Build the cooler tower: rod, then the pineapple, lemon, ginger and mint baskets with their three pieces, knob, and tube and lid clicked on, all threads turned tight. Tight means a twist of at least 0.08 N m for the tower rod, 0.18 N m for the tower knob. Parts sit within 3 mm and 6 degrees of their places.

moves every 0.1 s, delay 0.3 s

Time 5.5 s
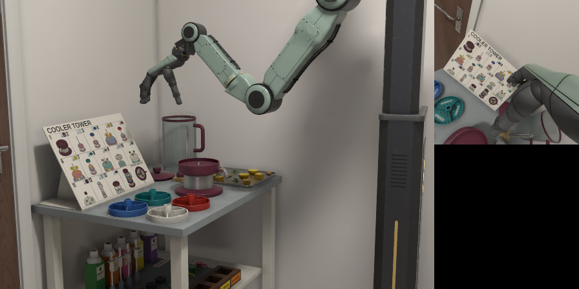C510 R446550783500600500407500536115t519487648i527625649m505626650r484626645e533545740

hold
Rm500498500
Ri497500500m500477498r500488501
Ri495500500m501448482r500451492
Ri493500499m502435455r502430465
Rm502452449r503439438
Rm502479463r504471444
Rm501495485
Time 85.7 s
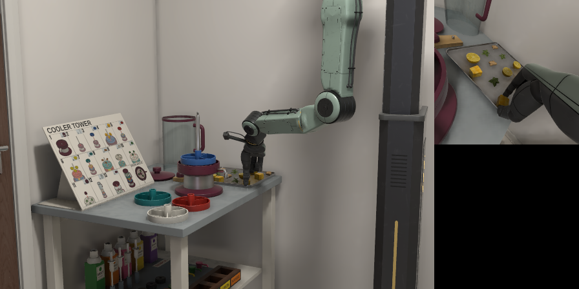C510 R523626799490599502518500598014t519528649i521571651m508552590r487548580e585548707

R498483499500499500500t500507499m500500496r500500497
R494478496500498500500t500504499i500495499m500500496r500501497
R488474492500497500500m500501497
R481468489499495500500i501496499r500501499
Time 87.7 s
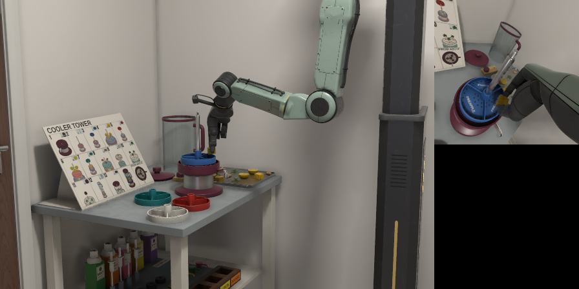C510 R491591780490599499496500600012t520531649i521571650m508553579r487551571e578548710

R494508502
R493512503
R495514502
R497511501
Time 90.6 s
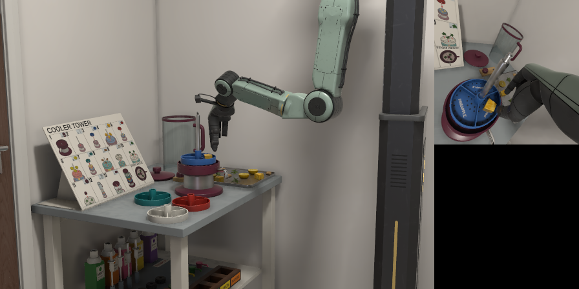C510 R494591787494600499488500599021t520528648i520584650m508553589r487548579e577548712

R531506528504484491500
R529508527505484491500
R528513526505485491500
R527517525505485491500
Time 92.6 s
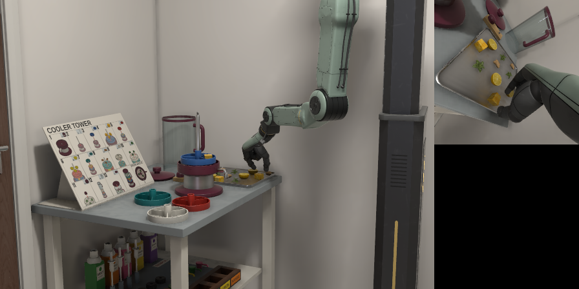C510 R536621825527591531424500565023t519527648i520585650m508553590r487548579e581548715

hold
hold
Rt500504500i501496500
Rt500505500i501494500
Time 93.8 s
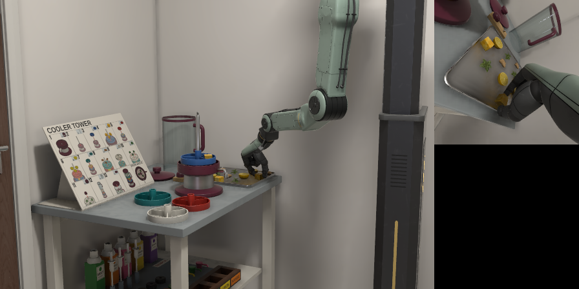C510 R535626824527591531424500565017t520529649i521576650m508553589r487548579e581548716

Rt500505499i500497498m500500499
Rt501508499i501496498m500500496r500500497
R500496500r500500496
R500488500t501508499i501494499m500500496
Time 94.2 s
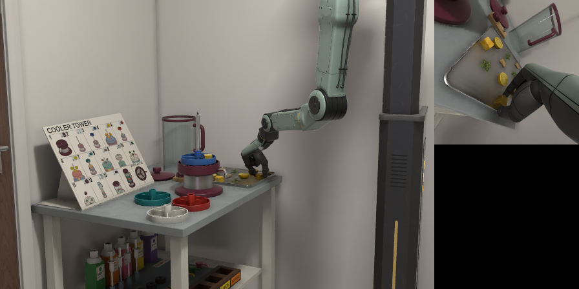C510 R535626825527591531424500565016t519527649i521571651m508553589r487548579e581548716

R497481497m500500496r500500497
R493479490t500506499m500500496r500500497
R486479481m500500496r500500497
R479477472500499500500m500500496r500501497
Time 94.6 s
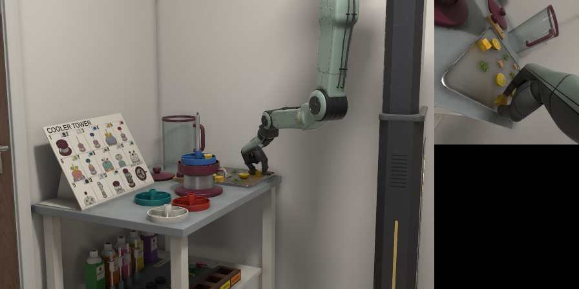C510 R535622824527591531424500565013t520530649i522572650m508553585r487548576e581548715

R476477465500498500500
R474478462500498500500
R474480461500498500500t501506499r500501499
R475481461499498500500
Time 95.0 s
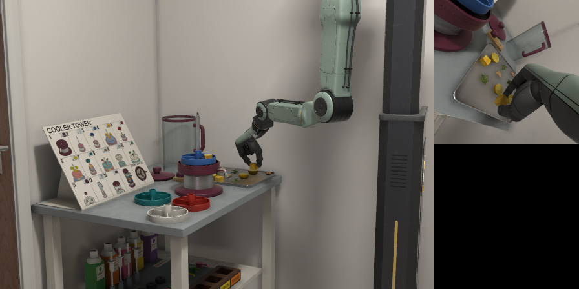C510 R528612814526591531424500565013t519530649i522572650m508553580r487549572e584548709

R475482461499498500500
R474482460499498500500
R474483459499498500500
R474484459499498500500
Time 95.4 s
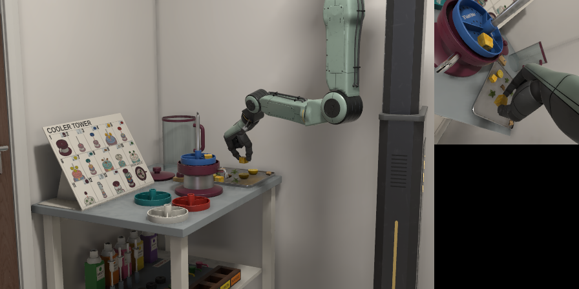C510 R517603797526591532422500562013t519530649i522572650m508553579r487550571e589548702

R473485460499497500500
R470485462
R466486466499498500500
R461487471499498500500
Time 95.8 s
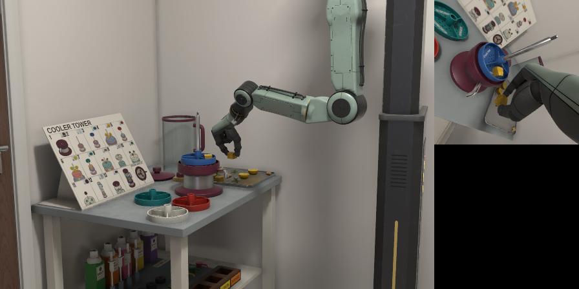C510 R506595778525591533420500560013t519530649i522572650m508553579r487550571e593548702

R456491482499498500500
R452496497499498500500
R457501508499498500500
R468505513
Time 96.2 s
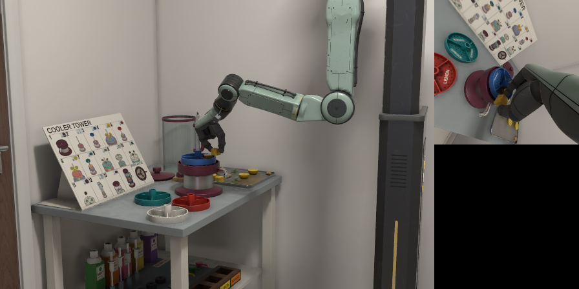C510 R490589764524591534418500557013t519530649i522572650m508553579r487550571e587548706

R481507512500499501500
R492504506
R499502501
hold
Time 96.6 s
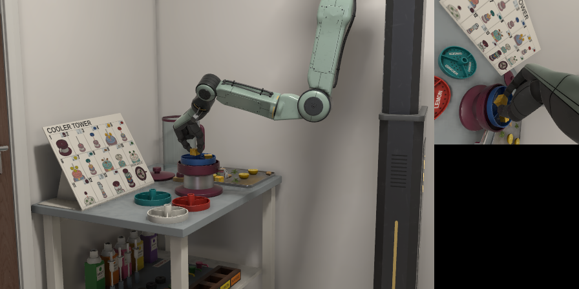C510 R473590767524591534417501556013t519530649i522572650m508553579r487550571e571547710

hold
hold
R501505505
R502511510
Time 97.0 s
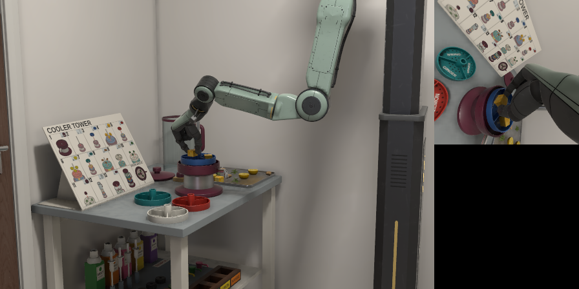C510 R472591768523591534417500555013t519530649i522572650m508553579r487550571e569547711

R502514508
R501514505
R500509502
R500503500
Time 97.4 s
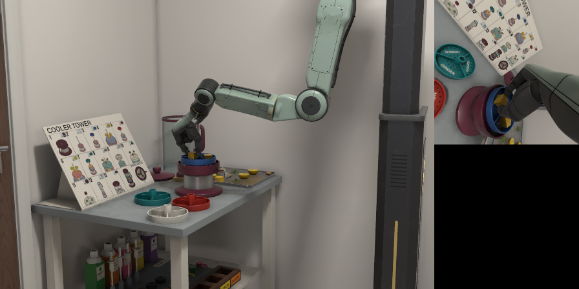C510 R473595771523591534417500555013t519530649i522572650m508553579r487550571e569547711

R500501500
hold
hold
Rt501505499i500495498
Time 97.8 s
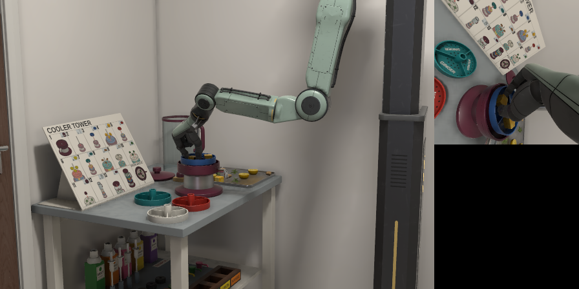C510 R473598771523591534417500555013t519530649i522572650m508553579r487550571e569547712

Rt500502500i500498500
Rt500499500i500501500
hold
Rt500499500i500501500
Rt500499500i500501500
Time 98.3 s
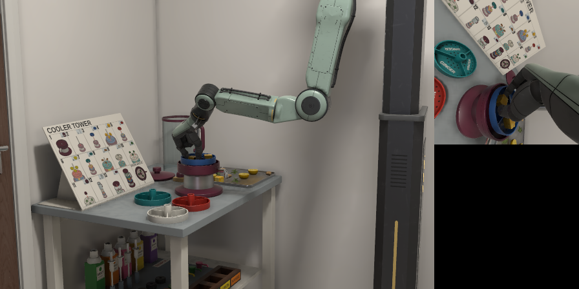C510 R473598772523591534417500555014t520530649i521572650m508553579r487550571e569547712

Rt500497500i500503500
Rt500494500i499508500m500500502r500499503
Rt500496500i498510500m500501504r500499506
Rt500499500m500501505r500499506
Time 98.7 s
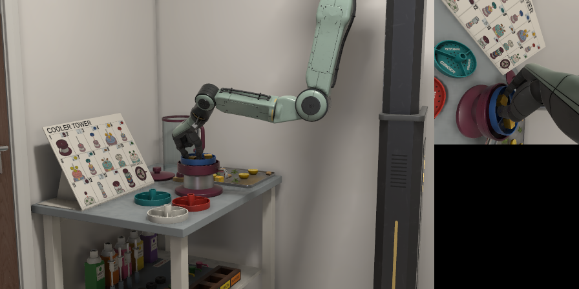C510 R473598771522591534417500555016t519528649i521574651m508553579r487550571e569547712

Rt500502500i499503499m500501505r500499505
Rt500503500m500500503r500500503
R500498500t500503500m500500503r500500502
R500489500t500503500r500500502
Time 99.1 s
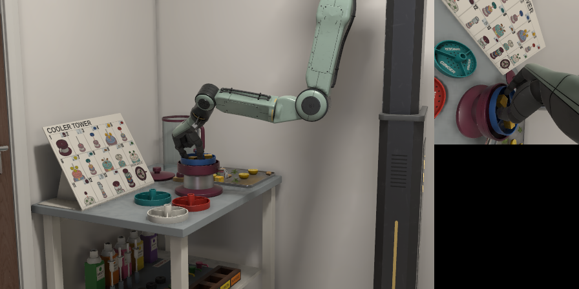C510 R473598771523591534417500555025t519524649i520583651m508554583r487549576e569547712

R499479501m500500502
R492474507m500500502
R485475515
R478477526498500501500m500499502
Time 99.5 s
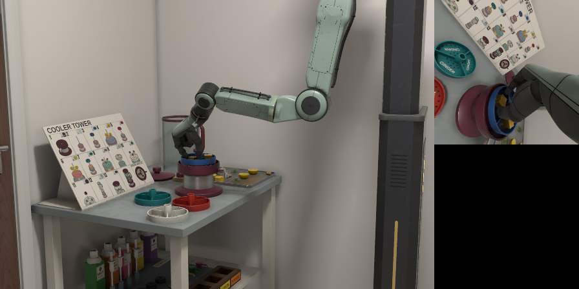C510 R473596771523591534417500555022t519527649i520584650m508554586r487549579e569547712

R477480536497499502500
R487486543495499503500
R500493544493498505500
R513501541493498506500
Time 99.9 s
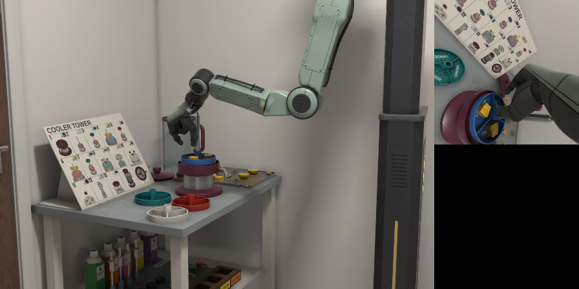C510 R467585778522592533417500555021t519528649i520584650m508553588r487548580e561545716

R523509536493498506500
R528516531492498506500
R530521526492498506500
R531525522492498505500
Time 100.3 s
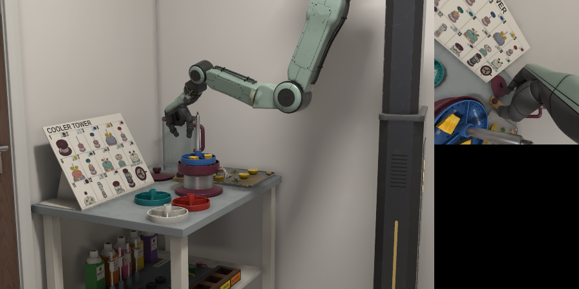C510 R465582796516596524415500553021t519528649i520584650m508553589r487548580e555542725

R531528519491498505500
R531530517491498506500
R532532516491498506500
R532534514492499505500
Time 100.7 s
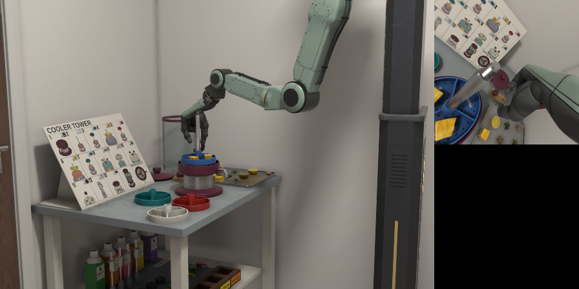C510 R477591808507599512413500550021t519528649i520584650m508553589r487548580e562543730

R530534512493499504500
R525531509494499503500
R518524506496499502500
R509514503
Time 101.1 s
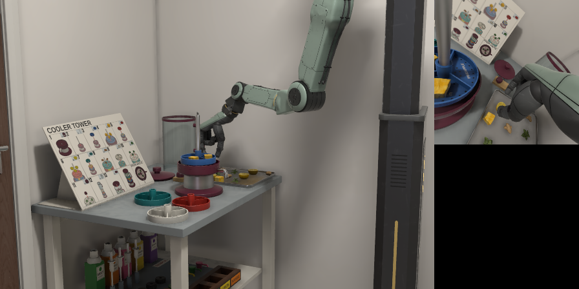C510 R491606815498600497412500547021t519528649i520584650m508553589r487548580e567543734

R502505501500500500500
hold
hold
R496510491t500498500i500502500
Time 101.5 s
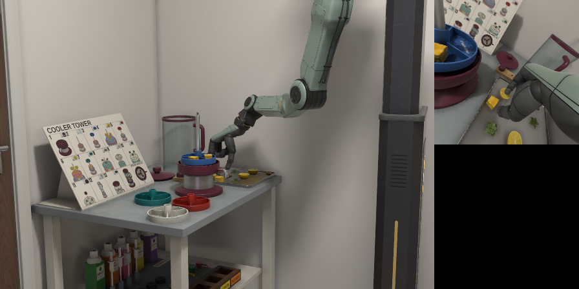C510 R499616818495599491411500546021t519528649i520584650m508553589r487548580e569542739

R492521484t500497500i500503500
R494524488
R497521495t500499500
R499512498
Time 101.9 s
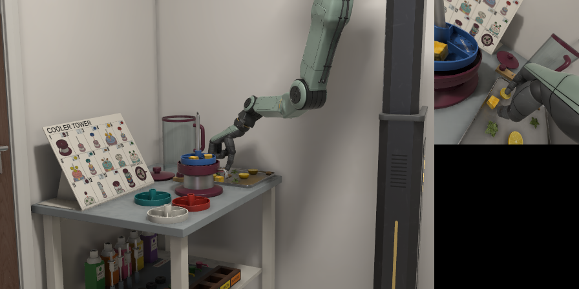C510 R498618817495599491411500546021t519528649i520584650m508553589r487548580e569542738

R500503500
hold
hold
R500500500t500503500i499499500
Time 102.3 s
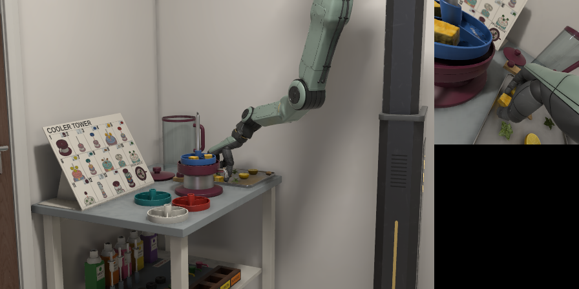C510 R497627813495599491411500546025t519526649i520586650m508553589r487548580e568542738

Rt500506500i500496500
Rt500506500
Rt500505500i500495500
Rt500505500i500496500
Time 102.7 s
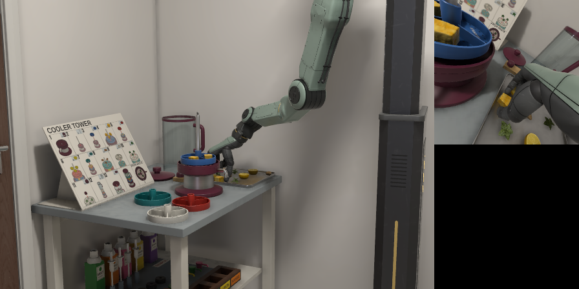C510 R497627813495599491411500546024t519526649i520586650m508553589r487548580e568542738

Rt500504500i500496500
Rt500504500i501495500
Rt500504500i501495500
Rt500502500i500500501
